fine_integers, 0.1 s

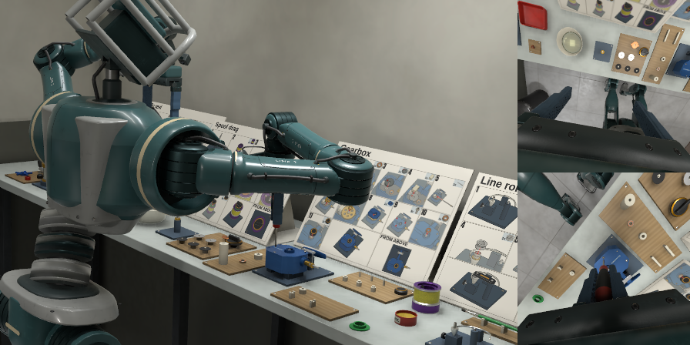R 394 -106 944, 2 1 -100, 54 84 2, 20. L 331 276 1132, 0 0 -100, 0 -100 0, 110. Base. Camera -811 -1435 1416, 64 74 -20, 76 -64 5
39421,-10633,94395,8880,29986,224,2049,33053,27557,113216,31411,-1,6,11000,0,0,0

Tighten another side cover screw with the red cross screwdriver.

39872,-10981,95105,2930,31171,268,44,33045,27576,113123,31413,-2,-2,11000,-2,1,0
